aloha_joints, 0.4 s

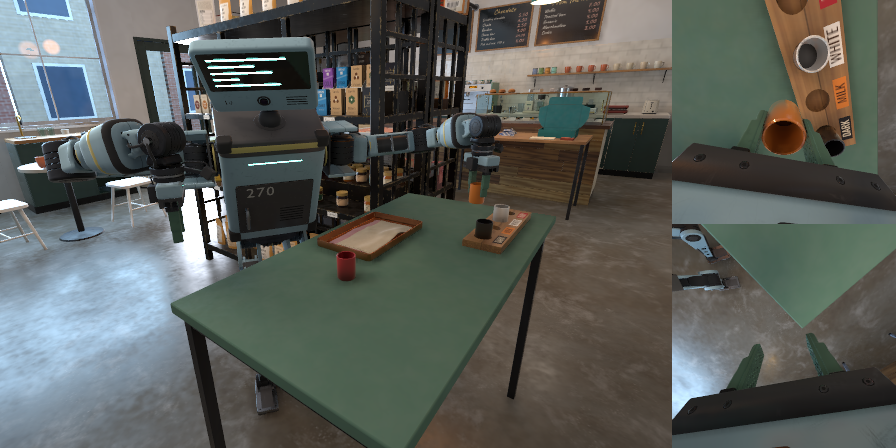R joints 134 57 -88 113 102 -100 -34, 461 -280 153, 1 -1 -100, 100 2 1, 60. L joints 112 94 -68 93 91 -104 -91, 374 621 127, 0 0 -100, 100 0 0, 47. Torso joints 371. Base. Camera 1292 -172 437, -89 29 -34, 32 95 -3
[1.948, 1.641, -1.193, 1.621, 1.594, -1.810, -1.584, 0.42, 2.331, 0.993, -1.534, 1.967, 1.774, -1.747, -0.601, 0.55, 0.371, 0.000, 0.000, 0.000]

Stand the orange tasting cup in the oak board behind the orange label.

[1.910, 1.441, -1.171, 1.384, 1.501, -1.787, -1.638, 0.33, 2.331, 0.994, -1.533, 1.969, 1.775, -1.747, -0.601, 0.55, 0.371, 0.000, 0.000, 0.000]
